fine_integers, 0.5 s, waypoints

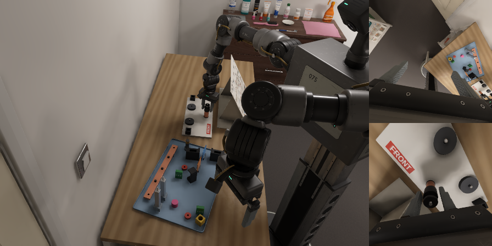R 124 -669 857, 0 0 -100, 55 -84 0, 43. L 608 177 1339, 0 0 -100, 0 -100 0, 110. Base. Camera 929 482 1952, -37 -65 -66, -89 46 5
12366,-66874,85740,30071,9002,1,4250,60825,17666,133859,-31414,9,6,11000,0,0,0

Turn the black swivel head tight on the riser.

12377,-66873,85806,26319,17110,11,2255,60819,17665,133862,-31417,19,-3,11000,0,-3,0
